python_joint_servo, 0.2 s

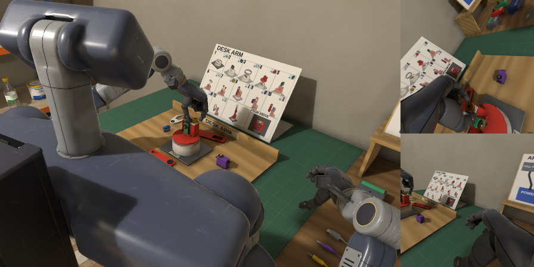R joints 106 52 -56 118 97 -77 7, 382 -329 150, 29 53 -80, 95 -3 33, 68, tips 15 5 124, 24 89 125, 6 88 125, -10 40 66, -22 39 59. L joints 29 84 -60 77 81 -80 -8, 575 76 143, 0 1 -100, -62 78 1, 15, tips 15 -26 124, 15 -67 125, 7 -44 73, -10 -40 66, -22 -40 59. Torso joints 458. Base. Camera -221 -310 657, 76 35 -55, 43 -90 3
right.servo_j([1.853, 0.909, -0.985, 2.062, 1.694, -1.337, 0.124])
right.gripper.move(0.068)
right.move_thumb(0.015, 0.005, 0.124)
right.move_index(0.024, 0.089, 0.125)
right.move_middle(0.006, 0.088, 0.125)
right.move_ring(-0.010, 0.040, 0.066)
right.move_little(-0.022, 0.039, 0.059)
left.servo_j([0.499, 1.460, -1.055, 1.336, 1.408, -1.403, -0.143])
left.gripper.move(0.015)
left.move_thumb(0.015, -0.026, 0.124)
left.move_index(0.015, -0.067, 0.125)
left.move_middle(0.007, -0.044, 0.073)
left.move_ring(-0.010, -0.040, 0.066)
left.move_little(-0.022, -0.040, 0.059)
torso.move(0.458)
base.move(0.000, 0.000, 0.000)

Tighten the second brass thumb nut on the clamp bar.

right.move_thumb(0.015, 0.006, 0.124)
right.move_little(-0.021, 0.039, 0.059)
left.gripper.move(0.014)
left.move_thumb(0.015, -0.026, 0.125)
left.move_index(0.015, -0.066, 0.125)
left.move_middle(0.006, -0.043, 0.074)
left.move_little(-0.021, -0.039, 0.060)
